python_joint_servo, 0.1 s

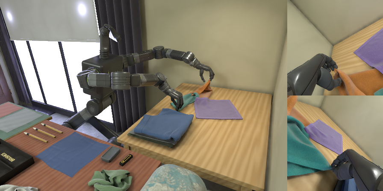R joints 110 20 -108 98 -126 65 -94, 589 -15 825, 9 1 -100, 99 8 9, 0, tips 16 47 121, 21 58 127, 3 54 125, -13 49 122, -28 50 109. L joints 109 46 -100 75 59 -53 53, 724 337 898, 21 4 -98, -96 -20 -21, 31, tips 15 -23 125, 21 -70 125, 5 -70 125, -12 -71 121, -28 -73 109. Torso joints 172. Base. Camera 892 -1132 1413, -40 83 -40, 91 41 -7
right.servo_j([1.928, 0.355, -1.888, 1.708, -2.206, 1.138, -1.638])
right.gripper.move(0.000)
right.move_thumb(0.016, 0.047, 0.121)
right.move_index(0.021, 0.058, 0.127)
right.move_middle(0.003, 0.054, 0.125)
right.move_ring(-0.013, 0.049, 0.122)
right.move_little(-0.028, 0.050, 0.109)
left.servo_j([1.910, 0.803, -1.748, 1.304, 1.037, -0.924, 0.931])
left.gripper.move(0.031)
left.move_thumb(0.015, -0.023, 0.125)
left.move_index(0.021, -0.070, 0.125)
left.move_middle(0.005, -0.070, 0.125)
left.move_ring(-0.012, -0.071, 0.121)
left.move_little(-0.028, -0.073, 0.109)
torso.move(0.172)
base.move(0.000, 0.000, 0.000)

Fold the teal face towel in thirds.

right.servo_j([1.918, 0.294, -1.877, 1.653, -2.195, 1.142, -1.641])
right.move_thumb(0.021, 0.079, 0.101)
right.move_index(0.019, 0.030, 0.113)
right.move_middle(0.005, 0.043, 0.119)
left.servo_j([1.909, 0.803, -1.748, 1.303, 1.038, -0.923, 0.931])
left.move_thumb(0.015, -0.023, 0.124)
left.move_index(0.020, -0.070, 0.125)
base.move(-0.002, -0.013, -0.008)
